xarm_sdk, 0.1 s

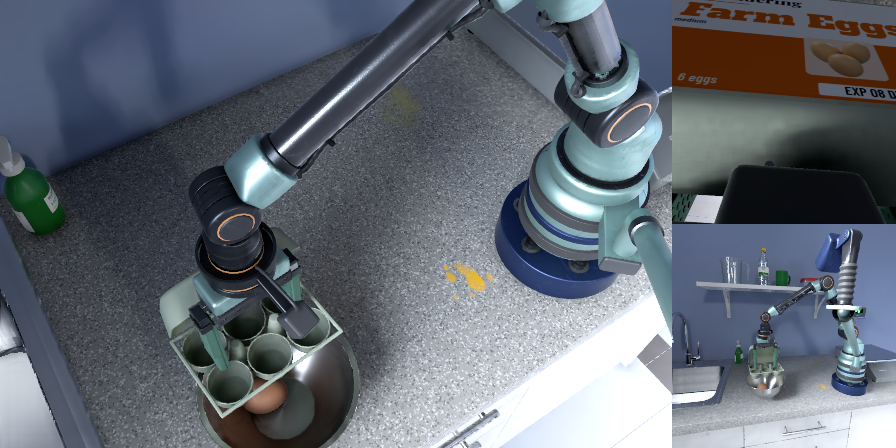R 339 278 131, -1 0 -100, -64 -77 1, 80. Camera 188 562 786, 13 -55 -82, -98 -22 0
arm.set_servo_cartesian([339.3, 278.3, 130.6, 179.6, 0.1, -39.7])
arm.set_gripper_position(850)

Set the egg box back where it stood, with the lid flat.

arm.set_servo_cartesian([339.1, 278.5, 130.4, 179.6, 0.1, -39.7])
arm.set_gripper_position(807)
